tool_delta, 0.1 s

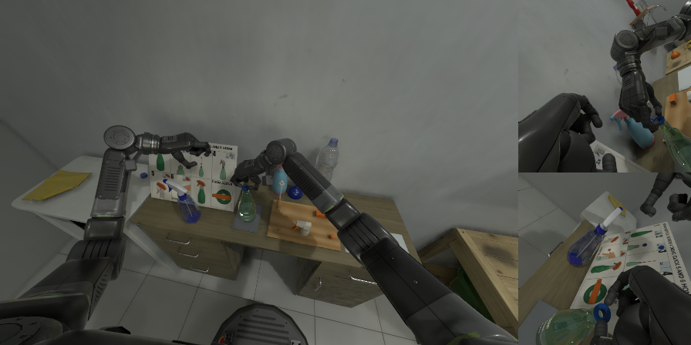R -51 494 422, -6 100 5, -97 -7 22, 11, tips 17 28 107, 18 64 108, 6 45 64, -10 42 58, -22 41 52. L -191 383 448, 50 85 18, -81 53 -24, 23, tips 16 -20 106, 17 -74 107, 6 -44 74, -10 -40 66, -21 -39 59. Base. Head 7 44. Camera 689, 0 70 71, 100 0 0

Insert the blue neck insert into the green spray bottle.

R500500503500500500489t501503498i501495498m500500500r500500500l501499501 L500500500t500500500i500501500m500500500r500500500l499500500 B500500500
